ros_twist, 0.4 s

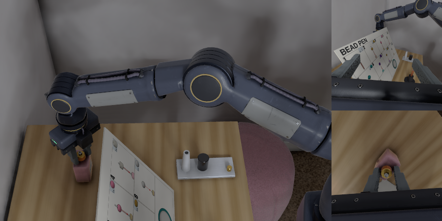R 608 -425 86, -1 1 -100, -78 -63 0, 29. L 408 92 292, 26 -96 -13, -97 -26 0, 110. Camera 485 271 1046, -8 -64 -76, -99 12 0

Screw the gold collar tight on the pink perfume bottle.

right_twist: {linear: {x: 0.001, y: 0.001, z: 0.000}, angular: {x: 0.00, y: -0.01, z: 0.18}}
right_gripper: {position: 0.018}
left_twist: {linear: {x: 0.000, y: 0.000, z: 0.000}, angular: {x: 0.00, y: 0.00, z: 0.00}}
left_gripper: {position: 0.110}
